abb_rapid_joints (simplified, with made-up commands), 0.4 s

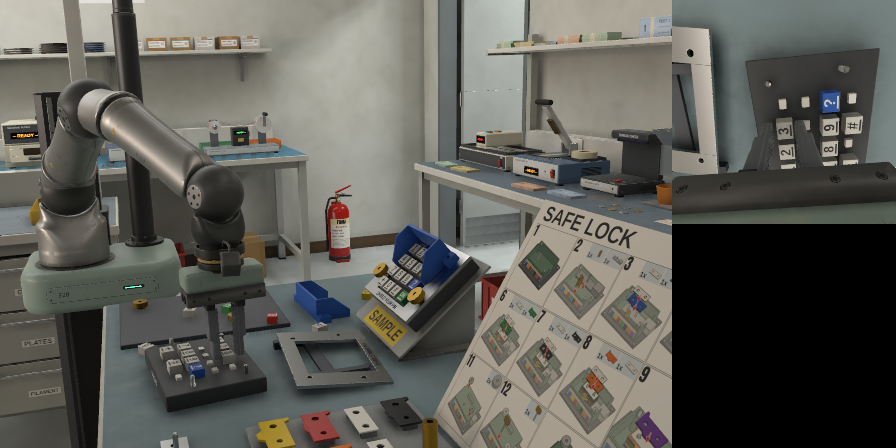R joints -10 57 21 59 -20 66 24, 678 236 45, 2 0 -100, 11 -99 0, 23. Torso joints 499. Base. Camera 1634 119 428, -94 28 -21, 29 96 -3
MoveAbsJ [-10.2,57.0,21.5,59.3,-19.9,66.0,23.9], v10, fine, tool0;
g_MoveTo 23.0;
Set_torso [499.4];
Set_base [0.0,0.0,0.0];

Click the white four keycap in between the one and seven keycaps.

MoveAbsJ [-12.9,54.6,22.3,61.9,-19.6,66.4,24.6], v150, fine, tool0;
g_MoveTo 32.7;
Set_base [0.0,0.2,0.0];
